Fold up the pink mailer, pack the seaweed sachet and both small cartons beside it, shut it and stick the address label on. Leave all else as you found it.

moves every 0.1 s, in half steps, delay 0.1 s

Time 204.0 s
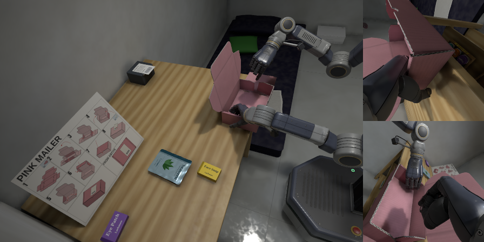C549 R566675456464592486447468422000t521544580i517548625m506544574r490540566l478539560e656674461 L535705417436576515461485409032t514474625i521421625m504432625r487432621l472417610e621679356

Li502493501l500507500
Ll500508500
Ll500506500
Li502494500
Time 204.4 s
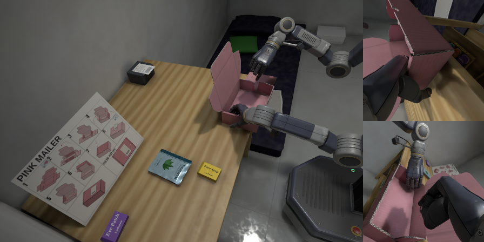C549 R566675456465593486447468421000t521544580i517548625m506544574r490540566l478539560e656674461 L535704417436576515461486409032t515474625i521421626m504432625r487432621l472425609e621679356

hold
hold
hold
Li502494500
hold
hold
Li502495500
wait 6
Li501496501
hold
hold
hold
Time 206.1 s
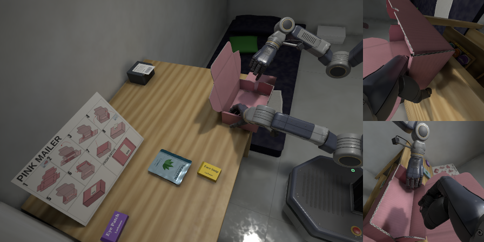C549 R566675456465593486447468421000t521544580i517548625m506544574r490540566l478539560e656674461 L535704417436576515461486409032t515474625i521421626m504432625r487432621l472430609e621679356

Rt499500504i499506502m500500502
Rt497494523i498529504m499503510r500501507l500500502
Rt496471540i500558497m498528535r498512531l500500517
Rt496441533i502568485m498560538r497552548l496525542
Rt494429506i504556479m499574523r497580533l491565537 Li502496500
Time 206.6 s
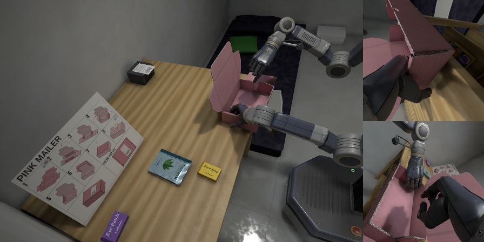C549 R566675456465593486447468421026t518530613i516586628m505556599r489544587l478537570e656674461 L535704417436576515461486409032t515474625i521421626m504432625r487432621l472430609e621679356

Rt498447489i504529482m500562499r498571509l492581509
Rt499473486i503513490m500533492r502539492l494560486
Rt501489491r501516493l500526483
Rr501510495l501509490 Lt500503500i502492500m500498500r500497500l500497500
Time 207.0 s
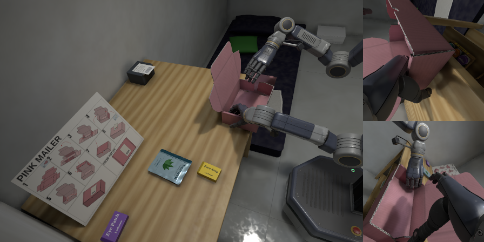C549 R566675456465593486447468421096t515466609i520629608m504629609r487622609l468619591e656674461 L535705417436576515461486409032t515474625i521421625m504432625r487432621l472430609e621679356

Rr500507496l501505494 L504496498t500512500i502482499m500488500r500488500l501489500
L504482498t500517500i502475498m500484500r500486501l501487500
L503468501498500496500i501476497r500487500
L501460502498500490500i499496500l500494500
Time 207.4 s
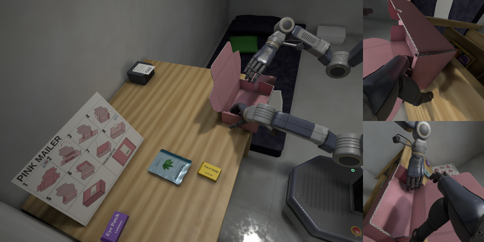C549 R566675456465593486447468421096t515464607i521630607m504630608r487630604l469625584e656674461 L535702417437576515461485409061t515486625i523401624m504419625r487420622l473418610e621679356

L503460501497502482500t500502500i498509502l500496500
L503458501496504474500i498515502
R524508512496506502500 L502458504496504469500i499512501
R559522532492516506500 L502456506497502467500i500509500
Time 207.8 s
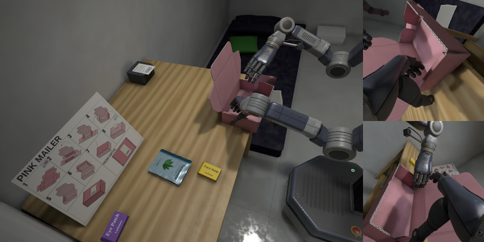C549 R566675456465592486447468422096t515464607i521630607m504630608r487631604l469625583e656674461 L536693418450586514457490410064t515491625i521408625m504416625r487415621l473413610e613674360

R581530544489520509500 L504456505495502467500i500506500
R586532546487520510500 L506456504495502467500i500504500
R584532545486520508500 L520466522496502474500
R583532544486520508500 L544478549496502484500
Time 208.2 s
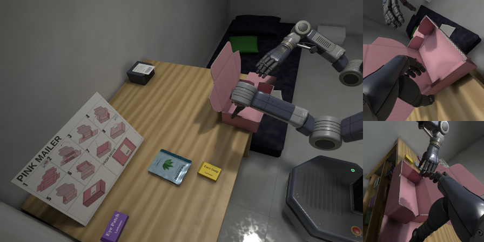C549 R583682466456588484438457434096t515464607i521630607m504630608r487631604l469625583e671681453 L537685419473596512454498411060t515491625i521415625m504416625r487415621l473413610e601665365

R581536544486520508500 L560492571496500491500
R580544541487522505500 L560502577495500493500
R576550538486522504500 L546532559498500494500
R573556535486520504500 L525568529
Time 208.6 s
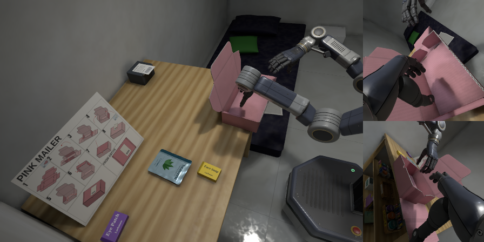C549 R601691475448584482431447450096t515464607i521630607m504630608r487631604l469625583e682684442 L550684435480598508453498412060t515491625i521416626m504416625r487415621l473413610e603663372

R572558533486520504500 L512590508
R572558533486520502500 L507596501504500498500
R567560531486520504500 L506576500
R559564528487518505500 L504544498
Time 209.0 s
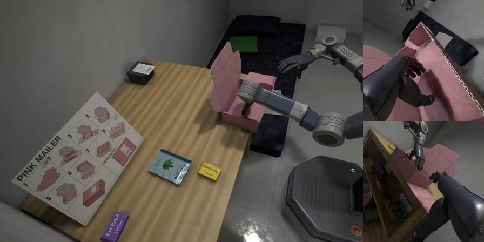C549 R615702482444581482427441466096t515464607i521630607m504630608r487631604l469625583e687684434 L552702437482598509453500412060t515491625i521416626m504416625r487415621l473413610e608667370

R536574520490512506500 L501524497
R506588510493504509500 L500528496
R489598505496500510500 L498530496
R484600504498500512500 L498530496
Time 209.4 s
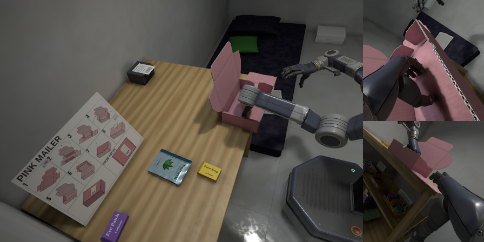C549 R622722487436574480429433478096t515464607i521630607m504630608r487631604l469625583e686684434 L553706437482598511453501411059t515491625i521417625m504416625r487415621l473413610e609668370

R476570510499500507500 Li500498501
R465526519499500503500
R457500522
R456492525 Li500497500
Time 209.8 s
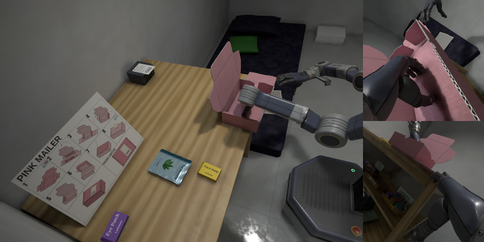C549 R616733490432570479433428479096t515464607i521630607m504630608r487631604l469625583e682684443 L553706438482598511453502412060t515491625i521417625m504416625r487415621l473413610e608668370

R465474521
R480448515499496498500 Li501497500
R483432507501492497500
R478428505503488497500m500501499 L500530496t500499500i501496501
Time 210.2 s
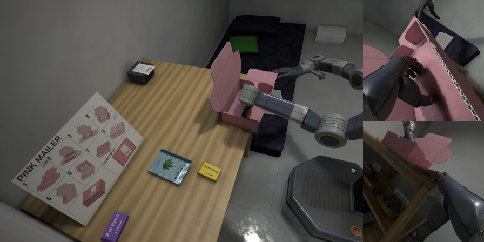C549 R610725494433571478433429477096t515464607i521630607m504630609r487631604l469625583e680684447 L553706438482598511453501412060t515491624i521417625m504416625r487415621l473413610e608668370

R475430502502482495500 Li500496501
R473430498504476494500
R467432494510474494500
R458436492516474496500
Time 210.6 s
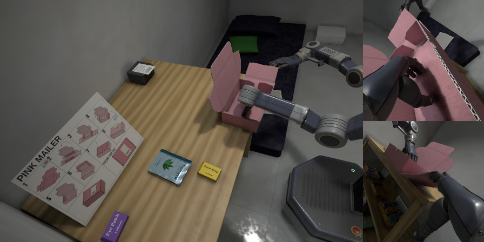C549 R605709494440574471435433465096t515464607i521629608m504630608r487631604l469625583e678683450 L553706438482598511453502412060t515491624i521417625m504416625r487415621l473413610e608668370

R450442488521474498500
R447448487525474498500i501501499e479486537 Li500495501
R444454486526476500500i501502499
R444458486528478504500
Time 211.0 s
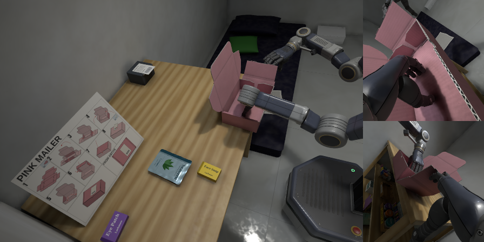C549 R595697491447581473443443441096t515464607i521629608m504631608r487631604l469625583e672680458 L553706438482598512453502412059t515491624i521417626m504416625r487415621l473413610e608668370

R459470489520484502500i500502498
R481488495509494501500 Li500494500
hold
hold
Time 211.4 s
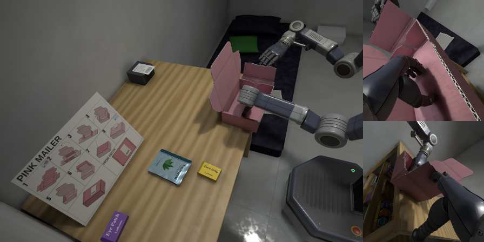C549 R588692489448583478450450430096t515464607i521630607m504631608r487631604l469625583e668678463 L553706437482598512453502412059t515491624i521416626m504416625r487415621l473413610e608668370

hold
Li501494500
Lt501500500
R494502502
Li500494500
Ri499501500
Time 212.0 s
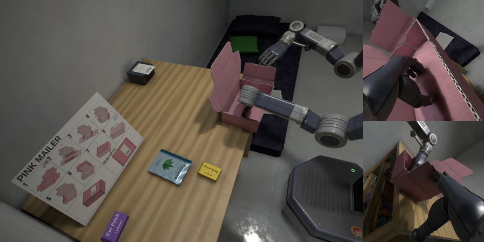C549 R588692490448583478450450430096t515464607i521630606m504631608r487631604l469625583e668678463 L552706437482598512453502412059t515490624i521416625m504416625r487415621l473413610e608668370

hold
hold
R484488492505494496500t500504504i500495505m500495505r500495505l501496505 Li500493500
R467478483508488494500t500512509i500488510m500488510r500488510l503490511 Lt500500501
R462476481510486492500t500512509i500487510m500488510l502490511
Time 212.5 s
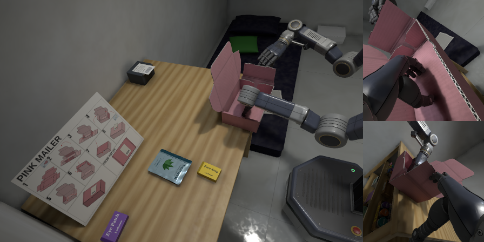C549 R585690488450584478451452427096t515465609i521627610m504628610r487628607l470623586e667677464 L553706437482598511453502412059t515490624i521416625m504416625r487415621l473413610e608668370

R464476480510486492500t500510507i500486510m500488509r500488509l501489510
R464476480510488494500t500506504i500487508m500488508r500489508l500488509
R461478479508488494500i500488507m500487507r500488507l500489508 Lt500501500
R460482477508490494500t500504502i500486504m500487504r500487504l501490506
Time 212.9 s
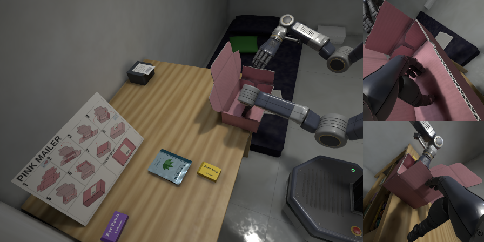C549 R578685484457588480457460419096t515478618i521609622m504612622r487613619l471608599e660673468 L553706437482598511453501412059t515490625i521416625m504416625r487415621l473413610e608668370

R460486477510494494500t500504503i500488502m500487502r500487502l501492505
R460488476510494494500t500507504i500489500m500489500r500488501l501493504
R460492476508494494500t500508504m500488500r500487500l500496502
R461504475509496496500t500515504i500493499m500488500r500488500l500494503 Lt500501500
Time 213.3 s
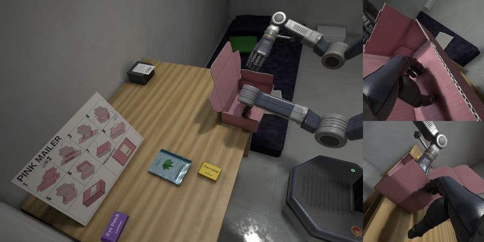C549 R569681479462591484460468414094t515484621i521591626m504595625r488597622l472598606e654669471 L553706437482598511453501412059t515490624i521416625m504416625r487415621l473413610e608668370

R464516471511498495500t500513502m500490500r500489500l500492503
R469524472508500494500i500496500m500495500r500495500
R473530472505500496500t500511500m500497500r500497500l500492502 Lt500501500
R477536477t500512500
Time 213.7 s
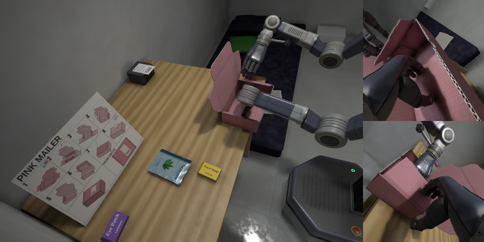C549 R563685473466594489461475411070t515498624i521583625m504585625r488585622l472590609e649667470 L553706437482598511453501412059t515490624i521416625m504416625r487415621l473413610e608668370

R483540481499500503500t500505501i500499500m500498500l500497500 Li500492501
R492544486493498505500t501516500i500492500m500495500
R499546492492496506500t501528497i500485499m500491499 Lt500502501
R500530500493498503500t502530495i500485498m500492498
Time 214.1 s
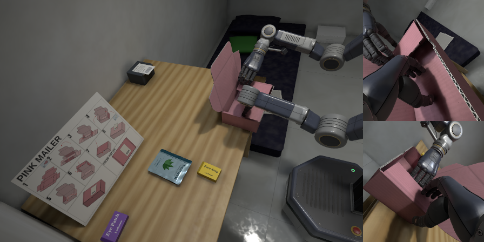C549 R560693469464592486462472412052t516513625i521579625m504581625r488584622l472586609e649668467 L553706437482598512453502412059t515490624i521416626m504416625r487415621l473413610e608668370

Rt499492500i500508500m500504500 Li501492500
Rt500486500i500511500
Rt500482500i500512500 Li501492499
R497504499t500492500i501507500 L501532497t500499500i500497500m500501500
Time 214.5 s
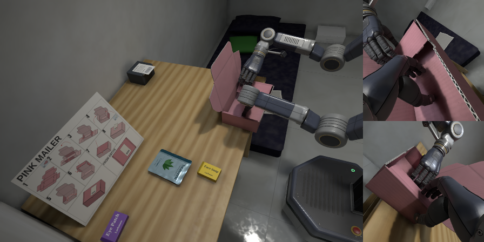C549 R560695469464592483463469412055t515513624i521583625m504582625r488584622l472586609e650668467 L553706437482598511453502412059t515490625i521416626m504416625r487415621l473413610e608668370

Rt500499500 Lt500493499i500503499m500502499
Rt500503500 Lt501488499i500506500m500503500
R502504499503500501500t500505500i500502500r500496500l500495500 Lt500491499i500504500m500502500
R512516497509500507500t500506500i499500500r500495500 Lt500493500i500503500m499500500
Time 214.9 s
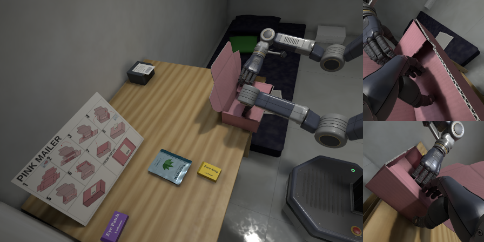C549 R560696469463592484463470412061t515509624i521588625m504583625r488584622l472586609e650669467 L553706437482598511453501411057t515489624i521416625m504418625r487415621l473413610e608668370

R524528496516502513500t500505500r500495500l500495500 Lt501497500
R520528496518502516500t500504500i500499500r500495500l500495500 Lt501498500i500502500m500498500
R512524497516502517500t500504500m500499500r500495500l500495500 Lt501499500i500501500
R506518500512502514500t500504500m500500501r500495500l500495500 Lt501500500i500501501
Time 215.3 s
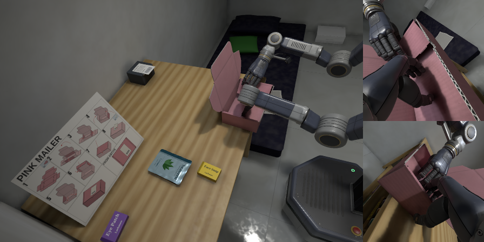C549 R563700469454588494465476410057t515515624i520590625m504584625r488578622l472578609e657674463 L553706438482598511453501412057t514489624i521417624m504417625r487415621l473413610e608668370

R505512502508502510500m500500501r500495500l500495500 Li500500501
R503508503506500504500t500503500m501500500r500499500l500495500
R502504506t500503500m500500499l500495500
R500502506t500503500l500495500 Lt501500501
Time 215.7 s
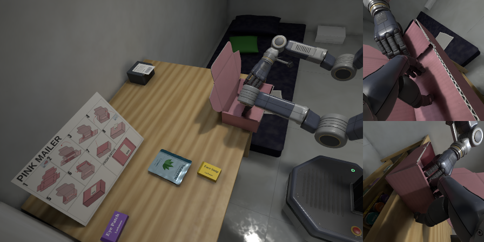C549 R564702469448586499466479409053t515519624i520590625m504584626r487575622l472572609e661677459 L553706438482598511453502412057t514489624i521417625m504417625r487415621l473413610e608668370

R500502506t500503500l500495500
R500500506t500503500r500499500l500495500 Lm500499500
R501498508t500503500l501495500 Lt501501500
Rt500503500i500499500l501495500
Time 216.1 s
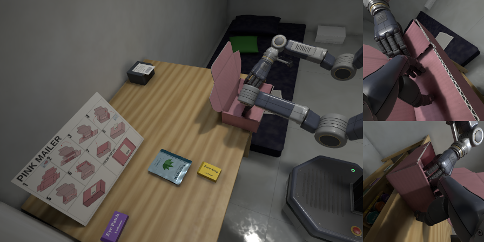C549 R565702469448586499466479408050t515522624i521591625m504585625r487576622l472566609e661677460 L553706438482598511453501412057t514489624i521417625m504416625r487415621l473413610e608668370

R501498508t500503500l500497500
Rt499503500l501500500
R500500506t499503500l501500500
Rt500503500
Rt500503500m500500501l500499500
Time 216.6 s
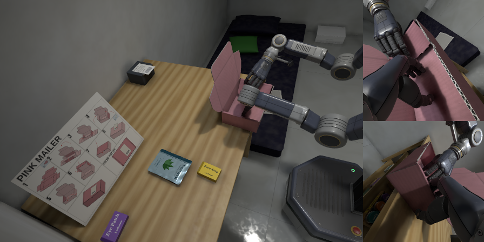C549 R565701470448586499466479408046t515527624i521591625m504585625r487577622l473565610e661677460 L553706438482598511453502412057t514489624i521417625m504416625r487415621l473413610e608668370

Rt500503500r500498499
Rt500503500
Rt500503500r500499499
Rm500499499
Rt500502500
Rt500502500r501500500
Rt500497500m501500500r501504500l500503500
Rt501506498i500493501m500497500r500505500l500519499
